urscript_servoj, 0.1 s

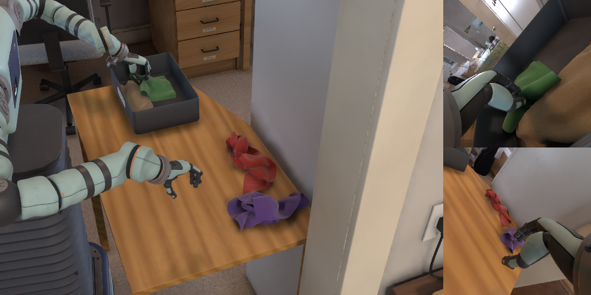R joints 21 89 -24 115 87 -40 22, 478 -347 953, 15 8 -99, 89 42 17, 44, tips 13 11 104, 18 68 105, 3 68 105. L joints 16 74 -33 124 44 -71 90, 433 339 846, 8 1 -100, -98 -16 -8, 1, tips 14 -35 103, 18 -48 105, 4 -49 104. Torso joints 254. Base. Camera 367 -1332 1877, 16 76 -63, 98 -20 0
servoj([0.3668, 1.5473, -0.4232, 2.0016, 1.5102, -0.6951, 0.3819]) # right
rq_move(114) # right
set_thumb([0.013, 0.011, 0.104]) # right
set_index([0.018, 0.068, 0.105]) # right
set_middle([0.003, 0.068, 0.105]) # right
servoj([0.2720, 1.2866, -0.5689, 2.1671, 0.7617, -1.2460, 1.5640]) # left
rq_move(251) # left
set_thumb([0.014, -0.035, 0.103]) # left
set_index([0.018, -0.048, 0.105]) # left
set_middle([0.004, -0.049, 0.104]) # left
set_torso([0.254])
set_base([0.000, 0.000, 0.0000])

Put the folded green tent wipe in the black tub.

set_index([0.018, 0.067, 0.105]) # right
servoj([0.2629, 1.2691, -0.5727, 2.1528, 0.7210, -1.2302, 1.5626]) # left
rq_move(255) # left
set_thumb([0.015, -0.050, 0.097]) # left
set_index([0.017, -0.036, 0.100]) # left
set_middle([0.003, -0.046, 0.102]) # left
